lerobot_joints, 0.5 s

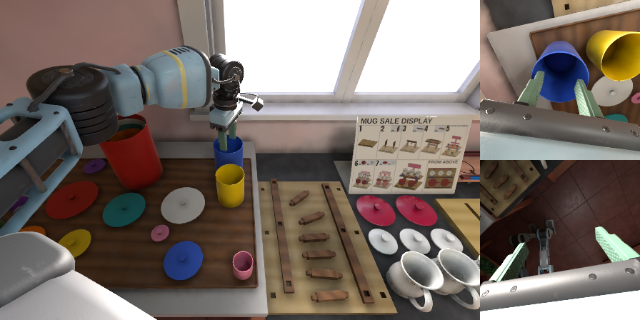R joints 20 118 33 136 123 -83 54, 328 -302 317, 0 0 -100, 1 -100 0, 110. L joints 122 28 -101 54 -83 83 -65, 670 279 140, 0 0 -100, -100 0 0, 51. Torso joints 355. Base. Head 24 43. Camera 207 34 554, 66 29 -69, 41 -91 0
{"right_j1.pos": 20.2, "right_j2.pos": 117.9, "right_j3.pos": 32.8, "right_j4.pos": 136.0, "right_j5.pos": 123.3, "right_j6.pos": -83.4, "right_j7.pos": 54.3, "right_grip.pos": 100, "left_j1.pos": 122.5, "left_j2.pos": 27.9, "left_j3.pos": -101.1, "left_j4.pos": 53.6, "left_j5.pos": -82.6, "left_j6.pos": 82.7, "left_j7.pos": -64.7, "left_grip.pos": 46, "t1.pos": 354.8, "forward.pos": 0.0, "left.pos": 0.0, "turn_left.pos": 0.0, "pan.pos": 24.0, "tilt.pos": 43.5}

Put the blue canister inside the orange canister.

{"right_j1.pos": 20.2, "right_j2.pos": 117.9, "right_j3.pos": 32.8, "right_j4.pos": 136.0, "right_j5.pos": 123.3, "right_j6.pos": -83.4, "right_j7.pos": 54.3, "right_grip.pos": 100, "left_j1.pos": 121.1, "left_j2.pos": 27.7, "left_j3.pos": -101.3, "left_j4.pos": 53.1, "left_j5.pos": -83.0, "left_j6.pos": 81.4, "left_j7.pos": -65.0, "left_grip.pos": 46, "t1.pos": 354.8, "forward.pos": 0.0, "left.pos": 0.1, "turn_left.pos": 0.0, "pan.pos": 24.0, "tilt.pos": 43.6}
